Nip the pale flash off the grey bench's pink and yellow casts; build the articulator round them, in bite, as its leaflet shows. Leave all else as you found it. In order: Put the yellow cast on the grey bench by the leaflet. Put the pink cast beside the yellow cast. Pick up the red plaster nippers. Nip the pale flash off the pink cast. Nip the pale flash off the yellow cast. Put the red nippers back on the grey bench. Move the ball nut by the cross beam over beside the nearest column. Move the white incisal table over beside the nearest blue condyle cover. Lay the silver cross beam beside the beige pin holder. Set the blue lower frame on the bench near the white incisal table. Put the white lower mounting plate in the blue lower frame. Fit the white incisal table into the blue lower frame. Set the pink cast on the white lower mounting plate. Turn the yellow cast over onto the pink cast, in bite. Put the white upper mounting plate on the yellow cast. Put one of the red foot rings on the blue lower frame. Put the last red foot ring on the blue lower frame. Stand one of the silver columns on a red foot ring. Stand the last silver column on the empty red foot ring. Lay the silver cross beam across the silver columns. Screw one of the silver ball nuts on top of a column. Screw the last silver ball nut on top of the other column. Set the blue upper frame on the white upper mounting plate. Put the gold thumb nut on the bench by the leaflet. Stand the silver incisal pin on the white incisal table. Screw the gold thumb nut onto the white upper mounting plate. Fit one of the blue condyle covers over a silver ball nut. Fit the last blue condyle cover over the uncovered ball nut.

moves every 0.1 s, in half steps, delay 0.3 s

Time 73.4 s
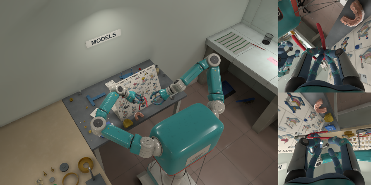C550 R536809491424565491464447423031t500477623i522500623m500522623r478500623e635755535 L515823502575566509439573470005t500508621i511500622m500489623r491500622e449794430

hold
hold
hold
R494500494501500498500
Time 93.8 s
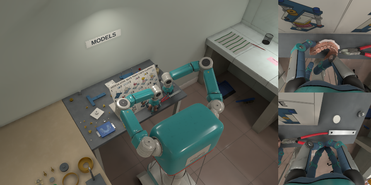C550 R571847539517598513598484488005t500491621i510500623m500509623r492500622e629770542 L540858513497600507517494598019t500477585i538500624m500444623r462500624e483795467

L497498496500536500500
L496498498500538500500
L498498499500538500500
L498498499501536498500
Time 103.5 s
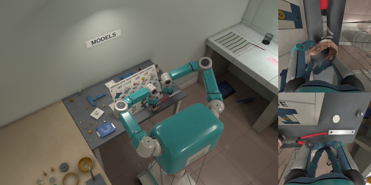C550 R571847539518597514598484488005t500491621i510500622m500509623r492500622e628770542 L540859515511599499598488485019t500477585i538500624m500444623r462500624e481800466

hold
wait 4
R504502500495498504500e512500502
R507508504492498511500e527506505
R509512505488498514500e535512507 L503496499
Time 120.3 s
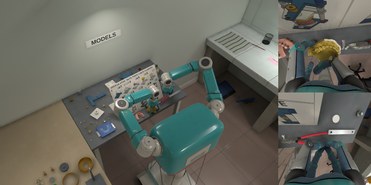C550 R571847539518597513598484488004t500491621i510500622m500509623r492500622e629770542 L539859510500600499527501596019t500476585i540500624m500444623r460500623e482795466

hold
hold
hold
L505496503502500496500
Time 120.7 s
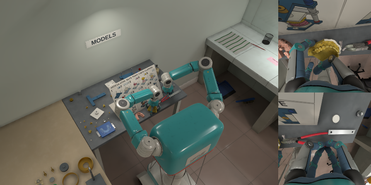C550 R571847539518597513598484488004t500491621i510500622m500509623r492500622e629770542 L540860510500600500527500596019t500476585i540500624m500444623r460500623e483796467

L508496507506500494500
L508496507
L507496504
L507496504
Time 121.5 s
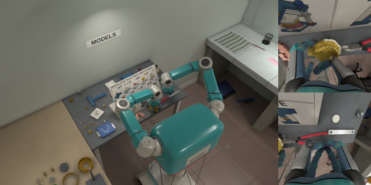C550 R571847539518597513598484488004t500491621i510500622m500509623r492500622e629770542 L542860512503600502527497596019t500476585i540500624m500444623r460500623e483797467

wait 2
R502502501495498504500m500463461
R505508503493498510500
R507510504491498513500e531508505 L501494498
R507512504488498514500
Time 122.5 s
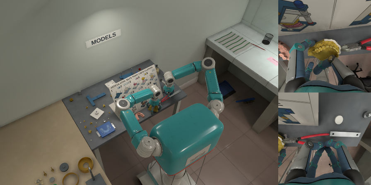C550 R572850540508600505599493490004t500491621i510500622m500509622r492500622e635772543 L542860512503600502527497596019t500476585i540500624m500444623r460500623e483796467

R501508498
R501510498500500500500
R501512498
R502514496
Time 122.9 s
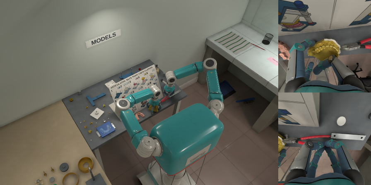C550 R572852540503600501600497491004t500491621i510500622m500509623r492500622e639774544 L542859512503600502527497596019t500476585i541500624m500444623r460500623e483796467

hold
R501514498
hold
hold
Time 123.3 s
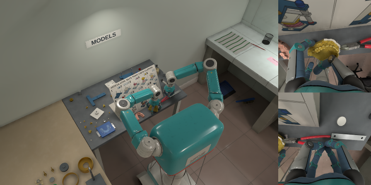C550 R572853540502600502600498491004t500491621i510500622m500509622r492500622e639775545 L542859512503600502527497596019t500476585i541500624m500444623r460500623e483796467

R501508498
R501502498
R501496498
R501492498
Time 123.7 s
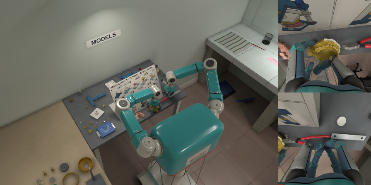C550 R572853540503600502600498491004t500491621i510500622m500509622r492500622e639775545 L542859512503600502527497596019t500476585i541500624m500444623r460500623e483796467

R500488496506500494500
R497484494508502489500
R495482493512502486500 L494498494e496496498
R497482494512502486500 L490498493500502500500e491496495
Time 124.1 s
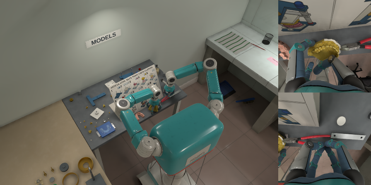C550 R572852540503600502600497491004t500491621i510500622m500509622r492500622e639775544 L542859512503600502527497596019t500476585i541500624m500444623r460500623e483796467

R498484492511500488500e467480489 L491496491500510500500e490496493
R497486494510500490500 L490498493500518500500
R497490496506502494500 L493498496500526500500
L496498498500534500500
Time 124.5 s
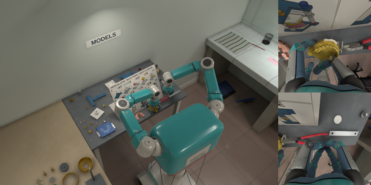C550 R571848539514599510599487489004t500491621i510500622m500509623r492500622e633771543 L541859512503600502529497596019t500476585i541500624m500444623r460500623e482796467

R501496498500500500500 L497496501500536500500
L497496501500536500500
L497498501500536500500
L497498501499538502500
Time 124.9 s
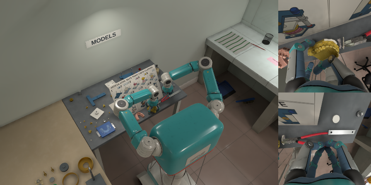C550 R571847539518597513598484488004t500491621i510500622m500509622r492500622e628769542 L540859511503600502548497587019t500476585i541500624m500444623r460500623e481796466

L499496502499538502500
L499496502500536500500
L497498501498536499500
L497498501498536499500
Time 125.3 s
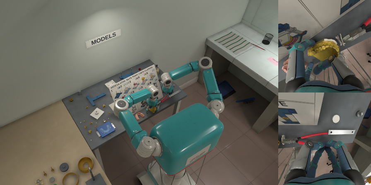C550 R571847539518597513598484488004t500491621i510500622m500509622r492500622e628769542 L539860512503600500571498571019t500476585i541500624m500444623r460500623e481796466

R501496498 L499496502500536500500
L499496502501538498500
L498496504501538498500
L498498504500536500500
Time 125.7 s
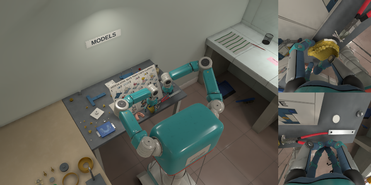C550 R571847539518597513598484488004t500491621i510500622m500509622r492500622e628769542 L538860512503600499587498549019t500476585i541500624m500444623r460500623e481797466

L499498502500532500500
L500498500500526500500
L498496499500520500500
L500496500500514500500
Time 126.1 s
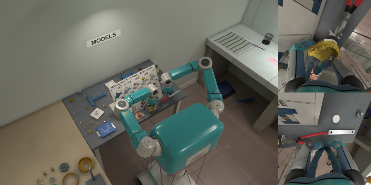C550 R571847539518597513598484488004t500491621i510500622m500509622r492500622e628769542 L538860513503600498597497523019t500476585i541500624m500444623r460500623e482798466

L500496500500510500500
hold
L501498498500502500500
hold
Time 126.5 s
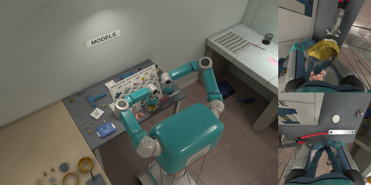C550 R571847539518597513598484488004t500491621i510500622m500509622r492500622e628769542 L537860514503600497600497509019t500476585i541500624m500444623r460500623e482798466

hold
L501496498
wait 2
L507494504
L511494508499500497500
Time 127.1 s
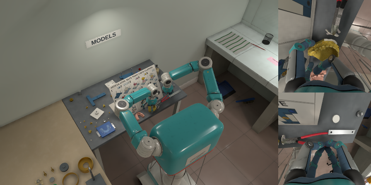C550 R571847539518597513598484488004t500491621i510500622m500509622r492500622e628769542 L537860514503600497600497507019t500476585i541500624m500444623r460500623e482798466

L510494507
L507496504
hold
L504496500
hold
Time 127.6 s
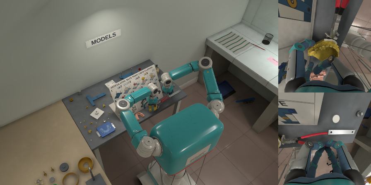C550 R571847539518597513598484488004t500491621i510500622m500509622r492500622e628769542 L539860515504600497600496507019t500476585i541500624m500444623r460500623e484798467

L503498499
hold
hold
L501496498
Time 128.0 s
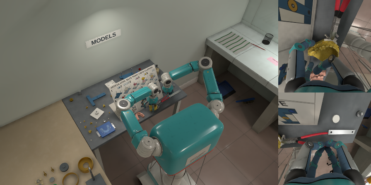C550 R571847539518597513598484488004t500491621i510500622m500509622r492500622e628769542 L540859516504600497600496507019t500476585i541500624m500444623r460500623e484798468

hold
hold
hold
hold
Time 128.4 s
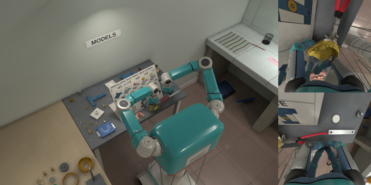C550 R571847539518597513598484488004t500491621i510500622m500509622r492500622e628769542 L540860516504600497600496507019t500476585i541500624m500444623r460500623e485798468

R502502501497500505500
R505506503493498510500
R507510504489498512500
R507512504489498512500 L501494498
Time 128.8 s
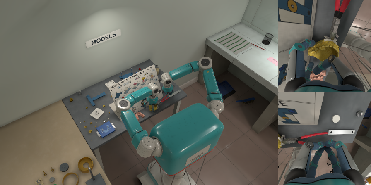C550 R571847539518597513598484488004t500491621i510500622m500509622r492500622e628769542 L540860516504600497600496507019t500476585i541500624m500444623r460500623e485798468

R507512504489498512500
R505512503491498513500
R504514502493500508500 L500496500
R501510498496500503500
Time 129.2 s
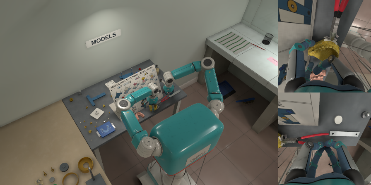C550 R571850540510599507599491490004t500491621i510500622m500509622r492500622e634772543 L540859516504600497600496507019t500476585i541500624m500444623r460500623e484798468

R501508498
R501508498 L503496499
R501510498
R501512498
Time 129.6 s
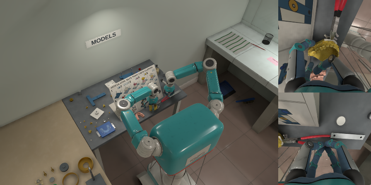C550 R572852540504600502600496491004t500491621i510500622m500509622r492500622e638774544 L539859516504600497600496507019t500476585i540500624m500444623r460500624e484798468

hold
hold
hold
R503504499
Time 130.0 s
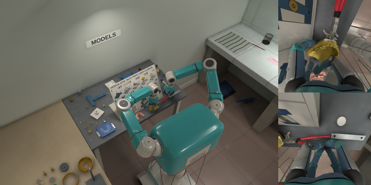C550 R572853540503600502600497491004t500491621i510500622m500509622r492500622e638775545 L540859516504600497600496507019t500476585i540500624m500444623r460500624e484798468

R503498499
R501494498
R501490498
R500486496506502494500
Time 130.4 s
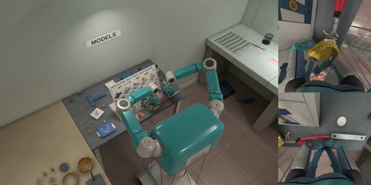C550 R572853540504600502600497491004t500491621i510500622m500509622r492500622e638775545 L539859516504600497600496507019t500476585i540500624m500444623r460500624e484798468

R498482495510502490500 L499496497
R497482494511502488500 L496496495
R497484494511502488500e466480491 L493496492
R495486493511500488500 L491496488
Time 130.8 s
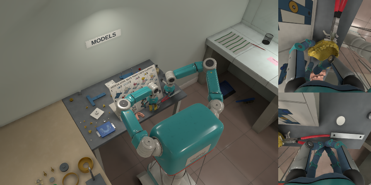C550 R572851540505600503599495490004t500491621i510500622m500509622r492500622e637774544 L540859516504600497600496507019t500476585i540500624m500444623r460500624e485798468

R495486493508500489500 L488496489
R497492496506502494500 L491494491
R501496498 L497492494
L499492497
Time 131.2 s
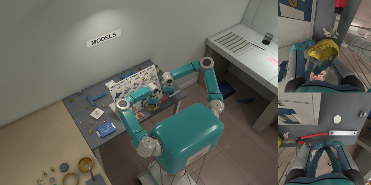C550 R571848539515598511598486489004t500491621i510500622m500509622r492500622e631770542 L538859514505600497600496507019t500476585i540500624m500444623r460500624e483798467

hold
L501494498
hold
L501496498
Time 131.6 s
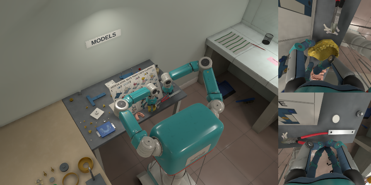C550 R571847539518597514598484488004t500491621i510500622m500509622r492500622e628769542 L537858513504600497600496507019t500476585i540500624m500444623r460500624e481797466

hold
hold
R501496498 L495482493
L487466486502498501500
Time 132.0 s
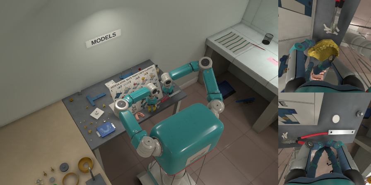C550 R571847539518597514598484488004t500491621i510500622m500509622r492500622e628769542 L537858513504600497600496507019t500476585i540500624m500444623r460500624e481797466

L472462476502490501500
L457468466501478503500
L452476463501456503500
L455482462503436504500
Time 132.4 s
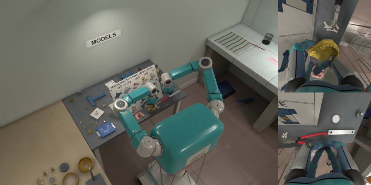C550 R571847539518597514598484488004t500491621i510500622m500509622r492500622e629769542 L535854512504600497600496509019t500476585i540500624m500444623r460500624e477794463

L455488462503426504500
L455490462503424504500
L455490462504424502500
L455492462504426502500
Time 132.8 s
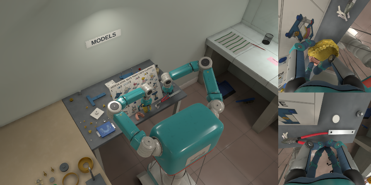C550 R571847539518597514598484488004t500491621i510500622m500509622r492500622e629769542 L526850505503600500592497538019t500476585i540500624m500444623r460500624e470791457

L455494462504426500500
L455496462504424500500e464488449
L455498462504424500500e468484449
L454500464507426499500
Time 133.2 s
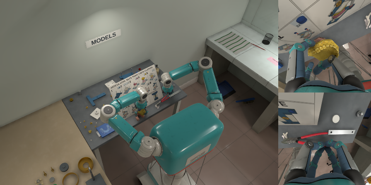C550 R571847539518597514598484488004t500491621i510500622m500509622r492500622e629769542 L515849497501600503558497582019t500476585i540500624m500444623r460500624e461788447

L454504464507426499500
L455508462505426498500
L456512463506426497500
L457518466506430497500
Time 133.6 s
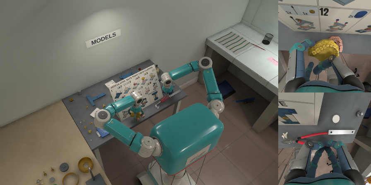C550 R571847539518597514598484488004t500491621i510500622m500509622r492500622e629769542 L505849489498600507505493600019t500476585i540500624m500444623r460500624e453786436

L463532471505452498500
L474546477503476499500
L485544485
L496534495
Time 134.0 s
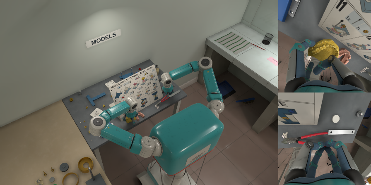C550 R571847539518597514598484488004t500491621i510500622m500509622r492500622e629769542 L495852482496599510452489587019t500476585i540500624m500444623r460500624e448787424

L501522498
L503512499
hold
Li491500499
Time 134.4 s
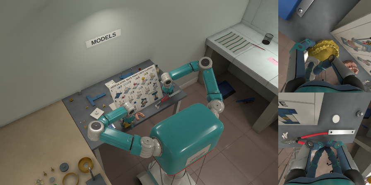C550 R571847539518597514598484488004t500491621i510500622m500509622r492500622e629769542 L491862479496599511443489581019t500476585i540500624m500444623r460500624e446792420

L501500498
hold
Li510500500r490500500
L501500498501500498500i513500500r487500500
Li513500500r487500500
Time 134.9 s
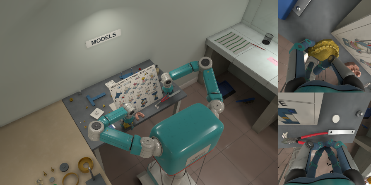C550 R571847539518597514598484488004t500491621i510500622m500509622r492500622e629769542 L491863479495599510443489581019t500476585i540500624m500444623r460500624e446793421

Li513500499r489500499
Li513500499r497500500
Li513500498r501500500
Li509500499
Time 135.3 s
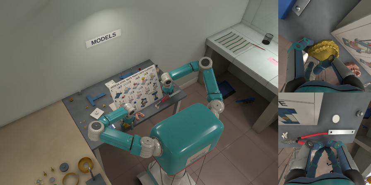C550 R571847539518597514598484488004t500491621i510500622m500509622r492500622e629769542 L491863479495599511443489581019t500476585i547500623m500444623r450500624e446793421

Lt500501498i503500501
Li495500502
Lt500501498i492500502r501500500
hold
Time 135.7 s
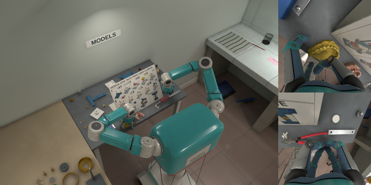C550 R571847539518597514598484488004t500491621i510500622m500509622r492500622e629769542 L491864479496599511443489581019t500476585i560500622m500444623r447500624e446793421

hold
hold
L503490499t500500501e499492497
L504480497i495500501e500482496
L502468496t500499502
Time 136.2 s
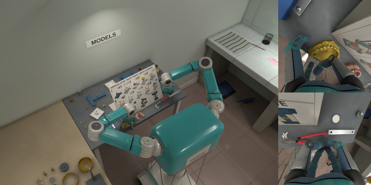C550 R571847539518597514598484488004t500491621i510500622m500509622r492500622e629769542 L491863479495599511443489581020t500477583i558500623m500444623r448500624e446793421

L503462495t500499501
L503462495t500500498r499500499
L503470495r499500500
hold
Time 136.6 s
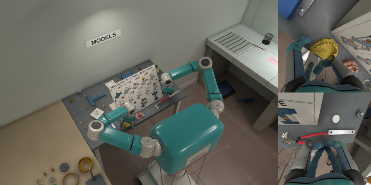C550 R571847539518597514598484488004t500491621i510500622m500509622r492500622e629769542 L491859478496599511443489581019t500477584i553500624m500444623r448500624e446790420

L501494498
Lt500500501
hold
R501494498 L503496499t500508516i499500499m500505500r503500500
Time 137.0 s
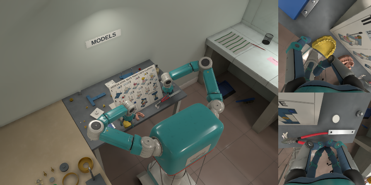C550 R571847539518597514598484488004t500491621i510500622m500509622r492500622e629769542 L492854478496599511443489581020t500477582i553500624m500444623r447500624e446787419

R501480498 L509488505505506498500t500536537i491500499m500513500r511500500
R500462496 L517478511510514494500t500544537m500513500
R491446486499502502500 L525466516514522491500t500536523i489500499m500513500r511500499
R484436475495506504500e499470486 L533456520518530492500i488500499m500512500r512500499
R477442467486524513500e507476490 L541450525524534490500i488500500m500512500r512500500
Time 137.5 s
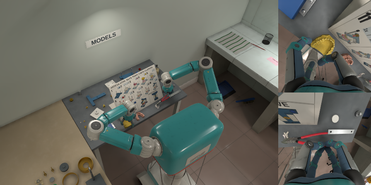C550 R571845539518597514598484488004t500491621i510500622m500509622r492500622e629769542 L493853479497599513446487583031t500496609i548500624m500451623r453500624e446787419

R473452462476544523500e522490498 L547446527528536490500i488500500m500512500r512500500
R473460462470554527500e528502504 L547444530530538491500i488500500m500512500r512500500
R471462462466556525500e528504504 L547444530531538494500m500508500r507500500
R468462458464554521500 L546444529532536495500t500494498i494500498m500506498r507500498
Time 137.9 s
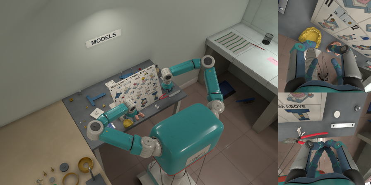C550 R566832532510600501595491471004t500491621i510500622m500509622r492500622e631763539 L502842485511595530467475591042t500522623i534500623m500467623r468500623e446784417

R469464456462552516500 L546444529532536495500t500501500i498500500m500503500r503500500
R470466459459552512500 L546444529534536496500t500497498i494500498m500506498r506500498
R470466459456552510500e518512505 L546446529535532498500t500491496i485500495m500515494r514500494
R468468458452548508500e515512506 L541452525532528499500t500501500i500500501m500500501r500500501
